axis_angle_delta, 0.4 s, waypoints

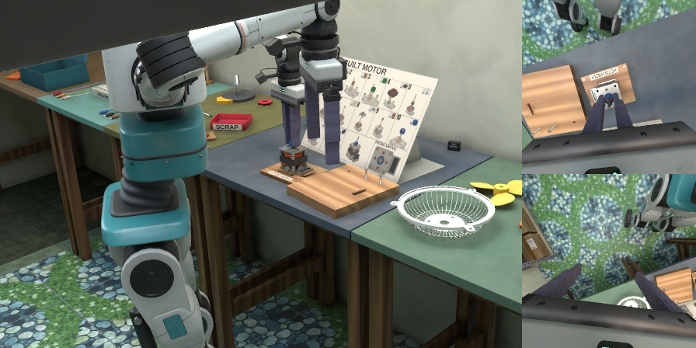R 330 -386 318, 0 0 -100, 0 100 0, 128. L 394 221 103, 0 0 -100, -38 93 0, 21. Base. Camera 46 -1541 771, 13 91 -39, 98 -17 -6

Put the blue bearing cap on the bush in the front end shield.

right position: 0.0 0.0 0.0
left position: 0.0 0.0 0.1; gripper: 3.1
base: 0.0 0.0 0.0
